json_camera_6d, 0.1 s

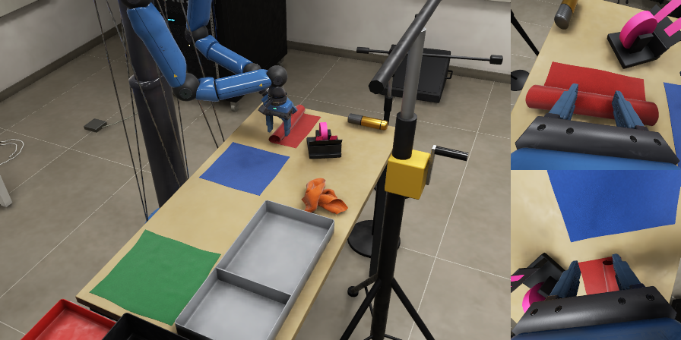R 88 -151 1972, 6 79 61, -89 -24 40, 60. L 138 -224 2114, 67 73 14, -46 56 -69, 64. Base. Camera 1165, -6 -80 -60
{"right": {"position": [0.088, -0.151, 1.972], "rotation": [-0.461, 0.560, -0.689, -0.885, -0.240, 0.398], "gripper": 0.060}, "left": {"position": [0.138, -0.224, 2.114], "rotation": [0.577, -0.397, -0.713, -0.464, 0.560, -0.687], "gripper": 0.064}, "base": [0.000, 0.000, 0.000]}

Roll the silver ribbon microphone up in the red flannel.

{"right": {"position": [0.088, -0.151, 1.972], "rotation": [-0.461, 0.560, -0.689, -0.885, -0.240, 0.398], "gripper": 0.060}, "left": {"position": [0.144, -0.221, 2.113], "rotation": [0.533, -0.442, -0.722, -0.463, 0.562, -0.686], "gripper": 0.064}, "base": [0.000, 0.000, 0.000]}
